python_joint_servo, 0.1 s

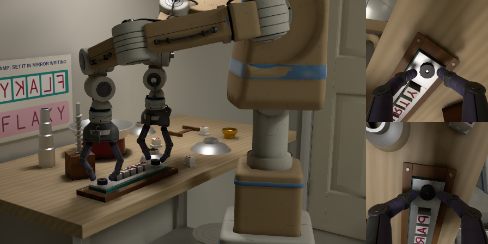R joints 94 -9 -126 87 -54 5 27, 339 -50 832, 0 0 -100, -93 36 0, 32, tips 0 -24 146, 0 24 146. L joints 80 10 -100 63 -75 -4 -26, 440 157 832, 0 -1 -100, 98 18 0, 32, tips 0 25 146, 0 -24 147. Torso joints 540. Base. Camera 19 1517 1280, 15 -97 -21, -99 -15 1
right.servo_j([1.641, -0.151, -2.197, 1.519, -0.942, 0.083, 0.473])
right.gripper.move(0.032)
right.move_thumb(0.000, -0.024, 0.146)
right.move_index(0.000, 0.024, 0.146)
left.servo_j([1.394, 0.169, -1.739, 1.105, -1.303, -0.075, -0.449])
left.gripper.move(0.032)
left.move_thumb(0.000, 0.025, 0.146)
left.move_index(0.000, -0.024, 0.147)
torso.move(0.540)
base.move(0.000, 0.000, 0.000)

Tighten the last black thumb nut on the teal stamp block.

right.servo_j([1.641, -0.152, -2.201, 1.519, -0.937, 0.085, -0.016])
left.servo_j([1.386, 0.172, -1.721, 1.105, -1.312, -0.090, 0.019])
left.move_thumb(0.000, 0.024, 0.146)
left.move_index(0.000, -0.024, 0.146)
